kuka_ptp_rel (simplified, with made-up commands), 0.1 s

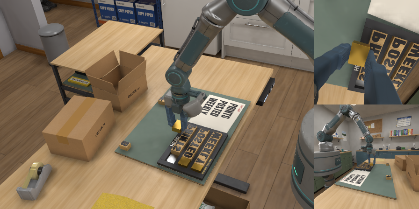R joints 13 48 102 -1 30 -85, 572 -127 71, 0 -1 -100, -95 30 0, 35. Torso joints 253. Base. Camera 362 856 982, 23 -75 -62, -97 -21 -10

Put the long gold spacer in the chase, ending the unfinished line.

PTP_REL {A1 -2.57, A2 -0.17, A3 0.48, A4 -0.03, A5 -0.32, A6 2.60}
GRIP(25.2)
